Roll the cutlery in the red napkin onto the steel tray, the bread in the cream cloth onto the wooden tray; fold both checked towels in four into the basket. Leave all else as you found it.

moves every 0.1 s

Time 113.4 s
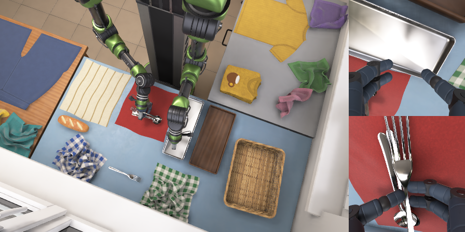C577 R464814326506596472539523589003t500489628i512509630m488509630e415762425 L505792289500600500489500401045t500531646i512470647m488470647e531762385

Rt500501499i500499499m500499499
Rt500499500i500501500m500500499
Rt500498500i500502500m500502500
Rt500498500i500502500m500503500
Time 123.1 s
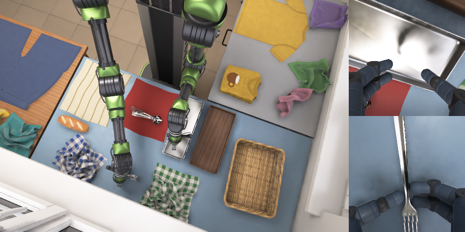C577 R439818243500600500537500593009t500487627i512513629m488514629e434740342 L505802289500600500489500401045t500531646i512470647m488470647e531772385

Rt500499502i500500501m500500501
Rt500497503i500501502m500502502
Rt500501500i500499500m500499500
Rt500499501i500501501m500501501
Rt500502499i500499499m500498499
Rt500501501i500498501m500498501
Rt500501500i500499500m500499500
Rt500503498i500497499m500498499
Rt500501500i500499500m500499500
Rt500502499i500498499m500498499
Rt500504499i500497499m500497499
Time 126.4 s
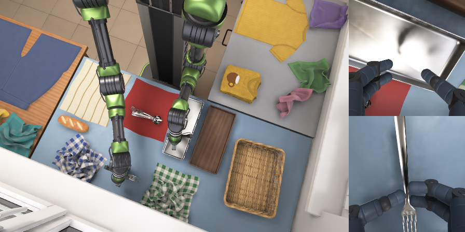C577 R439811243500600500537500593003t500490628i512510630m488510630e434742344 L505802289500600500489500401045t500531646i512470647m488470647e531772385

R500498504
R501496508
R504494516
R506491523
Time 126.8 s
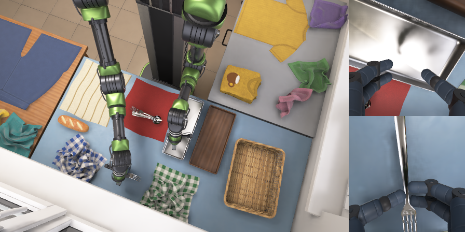C577 R440810245500600500537500593003t500490628i512510630m488510630e434744346 L505802289500600500489500401045t500531646i512470647m488470647e531772385

R508488531
R509486536
R511486540
R512488542t500504498i500496499m500496497
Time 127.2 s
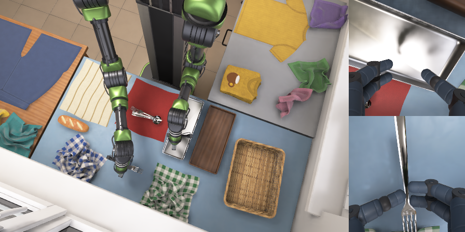C577 R442806254500600499537501593003t500490628i512510630m488510630e434753356 L505802289500600500489500401045t500531646i512470647m488470647e531772385

R513490544501500499500
R513493545
R515496547500500498500
R516498548500500498500
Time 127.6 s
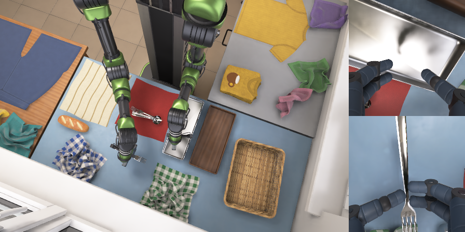C577 R447804268501600500537500593003t500490628i512510630m488510629e434761368 L505802289500600500490500401045t500531646i512470647m488470647e531772385

R516499548500500498500
R516500548500500498500
R515500548500500498500
R516500549500500498500
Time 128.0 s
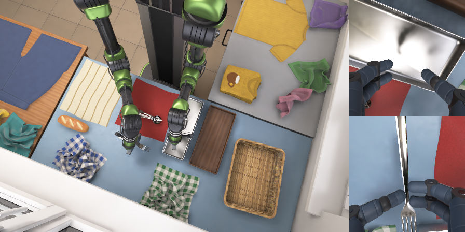C577 R452804284503600499537500593003t500490628i512510630m488510629e434767381 L505802289500600500489500401045t500531646i512470647m488470647e531772385

R516500549500500498500
R516500549500500498500
R516500548500500498500
R516500548500500498500
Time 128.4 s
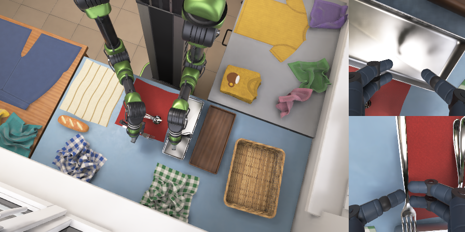C577 R457804297505600498537500593003t500490628i512510630m488510629e432770393 L505802289500600500489500401045t500531646i512470647m488470647e531772385

R516500548499500498500
R516501548499500498500
R515501545500500498500
R513502540500500498500
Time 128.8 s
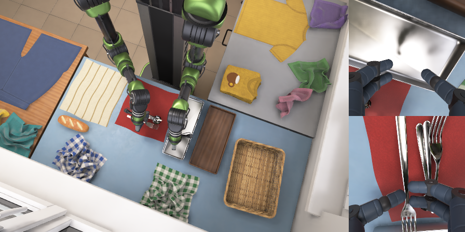C577 R462804312507600497537500593003t500490628i512510630m488510629e429772405 L505802289500600500489500401045t500531646i512470647m488470647e531772385

R510504531i500496498m500497499
R507507522
R504510513500500499500
R502511507
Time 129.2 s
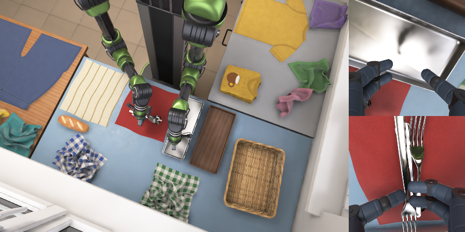C577 R465807320508600497537500593003t500490628i512510630m488510630e426773411 L505802289500600500489500401045t500531646i512470647m488470647e531772385

R501512504
R500512502
R500511501
R500510501
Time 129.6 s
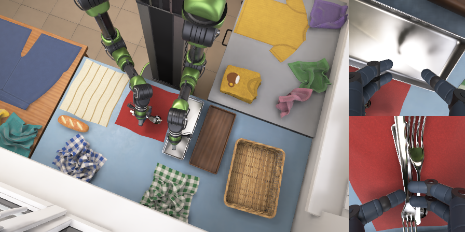C577 R465811321508600497537499593003t500490628i512510630m488510630e425773412 L505802289500600500489500401045t500531646i512470647m488470647e531772385

R500507501 L500500501
R500505501
hold
hold
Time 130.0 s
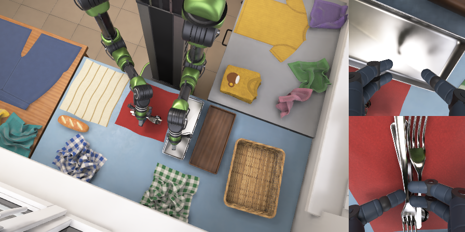C577 R465812321508600497537499593003t500490628i512510630m488510630e425773412 L505803289500600500489500401045t500531646i512470647m488470647e531772385

Rt500503499m500497499
Rt500502499i500497498m500498499
Rt500501500i500499500m500499500
Rt500500499i500501500m500501500
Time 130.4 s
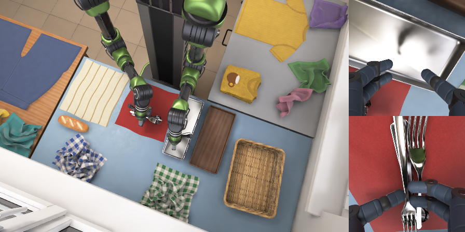C577 R465813321508600497537499593004t500489628i512510630m488510630e425773412 L505803289500600500490500401045t500531646i512470647m488470647e531772385

Rt500498499i500502500m500502499
Rt500497500i500503500m500503500
Rt500497500
Ri500503500
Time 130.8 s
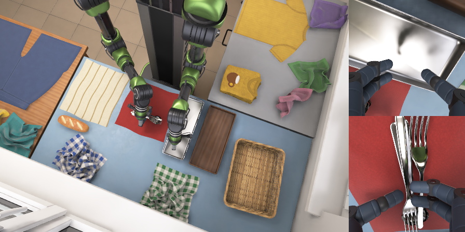C577 R465812321508600497537500593009t500486628i512513631m488513630e425773412 L505803289500600500489500401045t500531646i512470647m488470647e531772385

Rt500498501m500502500
Rt500496501i500503500m500504500
Ri500503500m500503500
hold
hold
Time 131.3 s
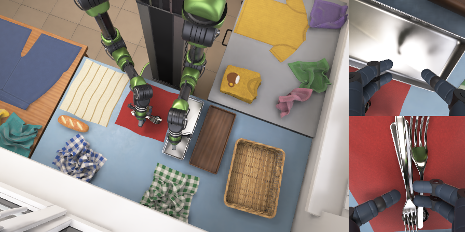C577 R465812321508600497537500593018t500482629i512517631m488517630e425773412 L505803289500600500489500401045t500531646i512470647m488470647e531772385

Rt500498500i500502500m500502500
R500498501
R500495501t500498500i500502500m500502500
R500491501
R500486501m500501500
R500482501
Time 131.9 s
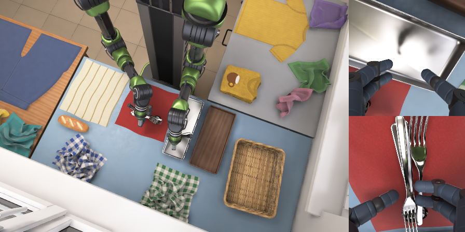C577 R465810321508600497537499593021t500480629i512519631m488518631e425773412 L505803289500600500489500401045t500531646i512470647m488470647e531772385

R500479501
R500478501
R500480501
R500484501
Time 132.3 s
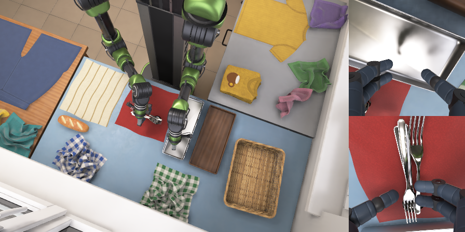C577 R465805321508600497537500593022t500480629i512519631m488519631e426773411 L505803289500600500489500401045t500531646i512470647m488470647e531772385

R500489501
R500493501
hold
hold
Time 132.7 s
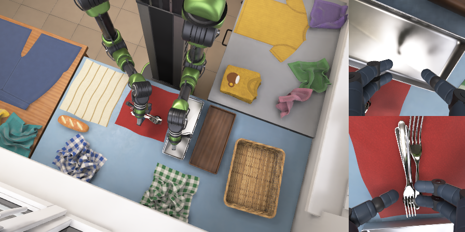C577 R465801321508600497537500593022t500480629i512519631m488519631e426773410 L505803289500600500489500401045t500531646i512470647m488470647e531772385

hold
hold
R496500501t500499500i500501500m500501500 L498499502
R492500500t500496500i500504500m500504500 L495499502500501500500
R483500499500500501500 L490498504
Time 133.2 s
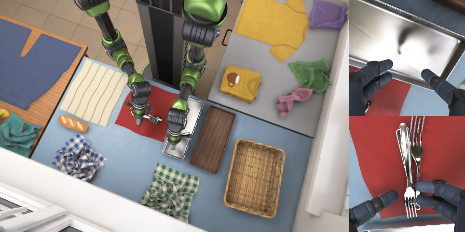C577 R464801320508600497537500593025t500478629i512521631m488521631e426773410 L505803289500600500489500401045t500531646i512470647m488470647e531772385

R475500498501499502500t500496500i500504500m500504500 L485498505500502500500t500499500m500501500
R466501497501499503500t500495500i500505500m500505500 L480498507500503500500
R460501497 L476498508500504500500i500501500
R457501496501500503500t500493500i500507500m500507500 L474498508t500499500
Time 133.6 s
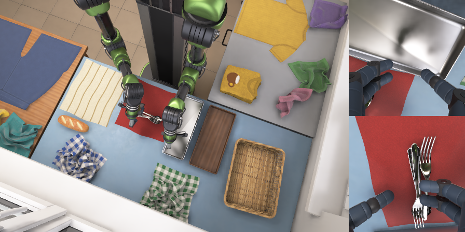C577 R453802319506600498536499593036t500473629i512526631m488526631e425773412 L498802291500600500486500401043t500531646i512470647m488470647e532772384

R456501496501500503500t500497500i500504500m500504500 L473498508500504500500t500499500m500501500
R455501496501500504500t500493503i500508503m500508503 L473498508500504501500i500501500
R455501496t500497500i500504500m500504500 L473498508500504501500t500499500
R458501496500499503500t500492506i500507506m500507506 L475497508500503501500i500501500m500501500
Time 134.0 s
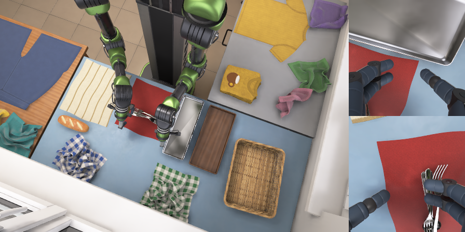C577 R439802318503600500536499593048t500467631i512532632m488532632e424773414 L490802293500600500482500402042t500530646i512471647m488471647e532772383

R463501497500499503500t500494506m500505506 L478497508500503500500
R471500498i500505506m500505506 L483498506
R480500499500500502500t500498503 L488499504500502500500
R488500499
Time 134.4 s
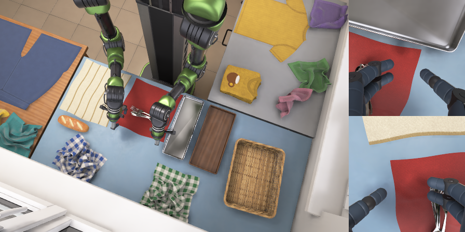C577 R430803317501600500535500594060t500461637i512538638m488538638e424773415 L485801294500600500480500402041t500530646i512472647m488472647e532772381

hold
hold
R500499501
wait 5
L501500501
hold
hold
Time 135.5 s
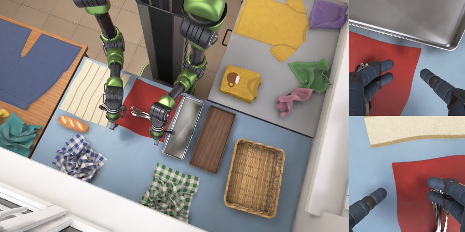C577 R429803317500600500536500593060t500461637i512538639m488538639e424773415 L484801295500600500479500402041t500530646i512472647m488472647e532772381

Rt500498501i500502501m500502501
Rt500489506i500510506m500510506
Rt500477509i500520508m500520508
Rt500470507i500526507m500526507
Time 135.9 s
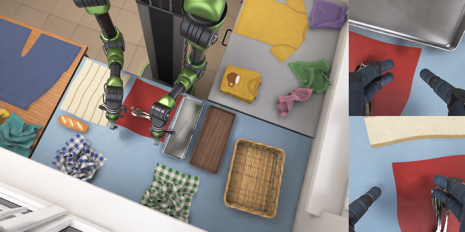C577 R429803317500600500536500593090t500446645i512552645m488552645e424773415 L484801295500600500479500402041t500530646i512472647m488472647e532772381

Rt500475503i500523504m500523504
Rt500486500
Rt500494499i500509499m500509499
hold
Rm500503499
Rt500503501i500499500m500499500
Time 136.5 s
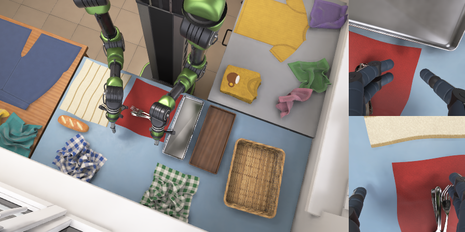C577 R429803317500600500536500593126t500425645i512573647m488573647e424773415 L484801295500600500479500402041t500530646i512472647m488472647e532772381

R500500501t500507503i500495502m500495502 L500500501
R500501501t500503500i500499500m500498500 L500501501
R500502501t500503501i500497501m500498501 L500502501
R500502501t500499498i500499499m500499499 L501503501
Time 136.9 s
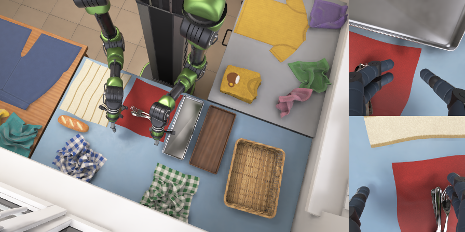C577 R429803317500600500536500593123t500430647i512571647m488570647e424773415 L484802295500600500479500402041t500530646i512472647m488472647e532772381

R500502501t500502499i500497499m500497499 L501503501
R500502501t500506499i500494499m500493499 L501503501t500499500i500501500m500501500
R500503501t500503501i500498501m500498501 L500503501
R500503501t500502500i500498500m500498500 L500503501
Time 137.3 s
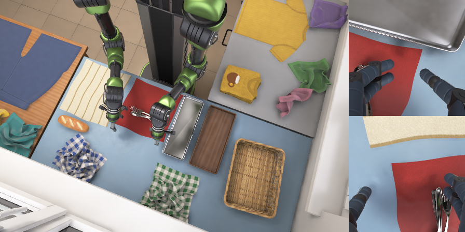C577 R429804317500600500536500593114t500434646i512566647m488565647e424773415 L485803295500600500479500402040t500529646i512472647m488472647e533772381

R500503501t500504500i500496500m500496500 L500503501
R500503501t500510499i500490499m500490499 L501503501499500500500
Rt500510499i500490499m500490499 L501503501
R500502501t500510499i500489499m500489499 L501503501
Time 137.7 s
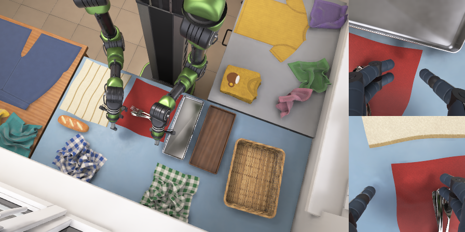C577 R429805317500600500536500593098t500442646i512558647m488557647e424773415 L485804295500600500479500402039t500529646i512472647m488472647e533772382

R500502501t500502500i500498500m500498500 L500503501
R500503501t500506501i500495501m500495501 L500503501
R500503501t500505500i500494500m500494500 L500503501
R500503501t500510500i500489500m500489500 L501503501t500499500i500501500m500501500
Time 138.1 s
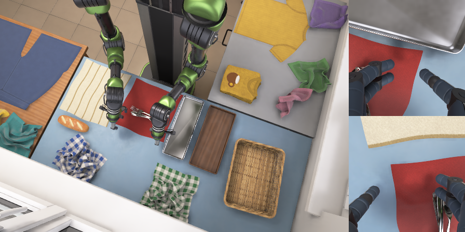C577 R429806317500600500536500593086t500449646i512551647m488551647e424773416 L485805295500600500479500402039t500529646i512472647m488472647e533772382

R500502501t500502500i500498500m500498500 L501503501
R500502501t500502500i500498500m500498500 L501503501
R500502501t500504500i500495500m500495500 L501503501
R500503501t500507500i500493500 L501503501
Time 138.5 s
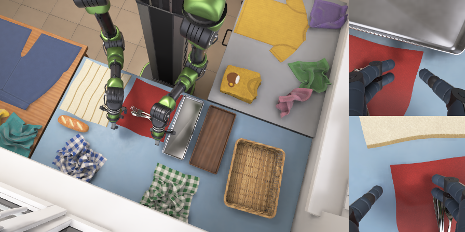C577 R429807317500600500536500593076t500453646i512546647m488546647e424773416 L485806295500600500479500402038t500528646i512473647m488473647e533772383

R500503501t500503500i500497500m500497500 L500503502
R500503501t500502500i500497500m500497500 L500503502
R500502501t500509500i500490500m500490500 L500503501
R500502501t500512500i500488500m500488500 L501503501
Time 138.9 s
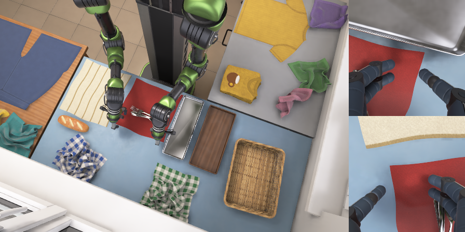C577 R429808317500600500536500593064t500459646i512540647m488540647e424773416 L485807295500600500479500402038t500528646i512473647m488473647e534772383

R500502501t500512500i500488500m500488500 L501503501
R500503501t500502500i500499500m500499500 L501503501
R500504501t500505498i500496499m500496499 L500504501
R500504501t500502500i500499500m500499500 L500505501
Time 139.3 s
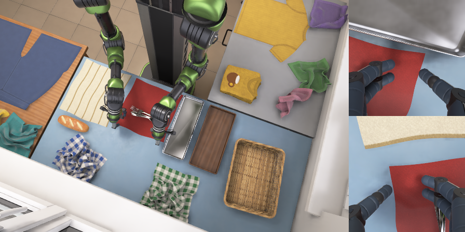C577 R429809317500600500536500593046t500468646i512531647m488531647e424773417 L485809295500600500479500402038t500528646i512473647m488473647e534772383

R500505501t500506499i500495499m500495499 L500506501
R500506501t500508499i500494499m500494499 L500506501
R500506501t500501500i500499500m500499500 L500506501
R500507501t500503499i500497500m500497500 L500506501
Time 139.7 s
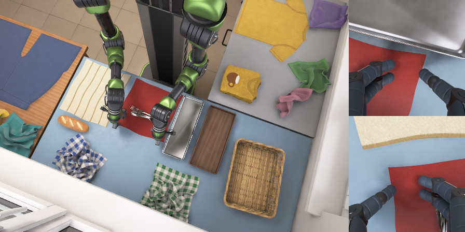C577 R429811317500600500536500593034t500475645i512526646m488526646e424773417 L485811295500600500479500402038t500528646i512473647m488473647e534772384

R500507501t500498501i500500501m500500501 L500506501
R500506501 L500506501
R501505501t500498501 L500505501
L500504500
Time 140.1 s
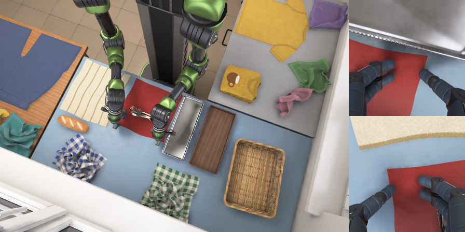C577 R429813317500600500536500593036t500473645i512526647m488526647e424773418 L485813295500600500479500402038t500528646i512473647m488473647e534772384

hold
hold
R500500501
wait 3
R500501500 L500501501
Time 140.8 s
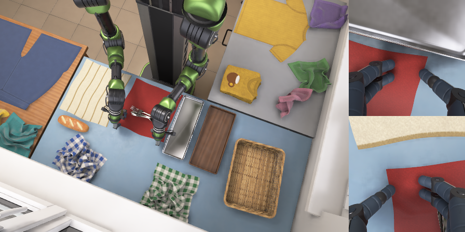C577 R429813317500600500536500593036t500473646i512526647m488526647e424773418 L485813295500600500479500402038t500528646i512473647m488473647e534772384

R500502500 L500502501
R500503500 L501503501
L501503501
R500502501 L501503501i500501500
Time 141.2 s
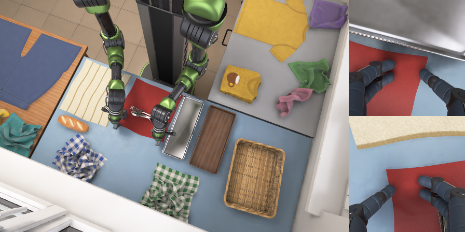C577 R429814317500600500536500593036t500473645i512526647m488526647e424773418 L485814295500600500479500402037t500528646i512473647m488473647e534772384

R500503501
hold
R500502501 L500502501
hold
Lt500499500
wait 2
Rt500503499i500498499m500498499 Lt500496499i500502500m500502500
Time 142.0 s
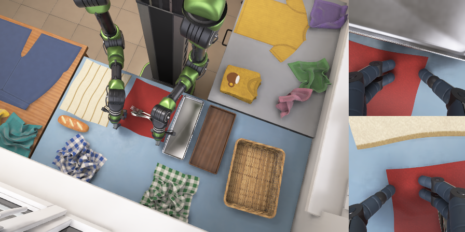C577 R429814317500600500536500593036t500473645i512526647m488526647e424773418 L485814295500600500479500402036t500527646i512474646m488474646e534772384

R500502502t500509497i500493498m500493498 L501502502t500490497i500507498m500507498
R501502503t500515495i500488497m500488497 Lt500485495i500512497m500512497
R501501503t500515495i500488497m500488497 L501501503t500485495i500513497m500512497
R501501503t500511497i500491498m500490498 L501501503t500489497i500510498m500510498
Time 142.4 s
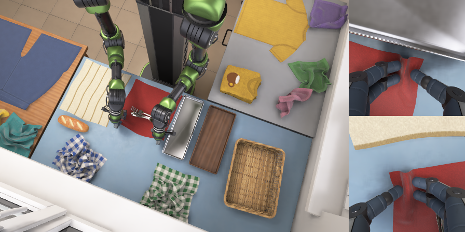C577 R429814318500600500536500593014t500486641i512517644m488517644e424773418 L485814295500600500479500402014t500514641i512483644m488483644e535772385

R501500503t500507499i500493499m500493499 L501500504t500493498i500508498m500508498
R501501504t500505499i500494499m500494499 L501501504t500495499i500506499m500506499
R500499501t500503500i500496500m500496500 L500499501t500511505i500493503m500494503
Rt500503500i500496500m500496500 L500499500m500492504
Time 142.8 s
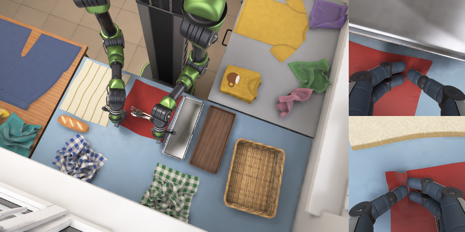C577 R430815318500600500536500593000t500493640i512509643m488509643e424773419 L485815296500600500479500402002t500508641i512490643m488489643e535772385

Rt500503500i500497500
Rt500503500i500496500m500497500 Lt500506502i500494502m500494502
Rt500503500m500497500 Lt500505502i500495502m500494502
Ri500497500m500497500 Lm500494502
Rt500499502i500500501m500499501 Lt500505502i500495502m500494502
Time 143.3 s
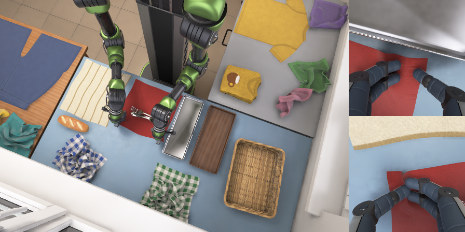C577 R429815318500600500536500593000t500496641i512506643m488506644e424773419 L485814296500600499479499402019t500518645i512482646m488483646e535772385

Rt500497502i500501501m500501501
Rt500496502i500502501m500502501 Lm500495502
Rt500496502i500502501m500503501 Lt500504501
Rt500497502i500503501 Lm500495501
Rt500497502i500503502m500503502 Lm500495501
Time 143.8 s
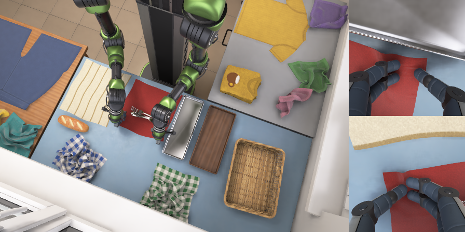C577 R429814318500600500536500593000t500492643i512508645m488508645e424773419 L485814296500600499479499402022t500520646i512481647m488481647e535772385

Li500496501
Ri500502501m500502501
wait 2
Rt500502500i500498500m500498500
R500499501t500507497i500494498m500494498 L501500501
R500497501t500512494i500490496m500490496 L501499501m500497501
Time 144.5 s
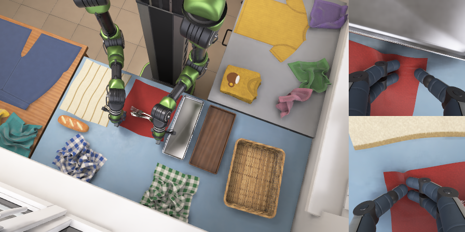C577 R429814318500600500536500593000t500494643i512506645m488506645e424773419 L485814296500600499479499402023t500521646i512480647m488480647e535772385

R500495501 L501496501t500504501i500496501m500496501
R501493501t500506497i500495498m500495498 L500495501
R501493501t500499501i500501501m500501501 L500494501t500502500i500499500m500499500
Rt500490503i500508502m500508502 L501495502t500500499
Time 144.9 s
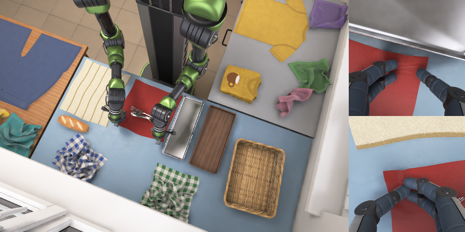C577 R429813318500600500536500593000t500496642i512504644m488504644e424773418 L485813296500600500479500402030t500524647i512477648m488477648e535772385

R500497502t500491504i500507503m500507503 L501497502500501500500t500498499i500501499m500502499
Rt500487503i500511502m500511502 Lt500501499i500499499m500499499
Rt500494502i500505501m500505501 L501499502t500500499i500500499m500501499
Rt500492500i500509500m500509500 L502499503500501500500t500504500i500496500m500496500
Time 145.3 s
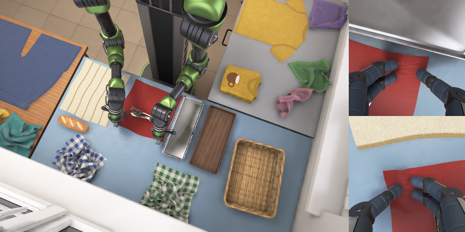C577 R429812318500600500536500593012t500484646i512514647m488514647e424773419 L486812296500600500479500402029t500524645i512478647m488478647e535772385

Rt500497500i500503500m500503500 Lt500501500i500499500m500499500
R500499502t500493500i500508500m500508500 L502500503500501500500t500505500i500495500m500495500
Rt500497500i500502500m500502500 L502500502500501500500t500501500i500499500m500499500
Rt500492500i500508500m500508500 L502500502t500505500i500495500m500495500
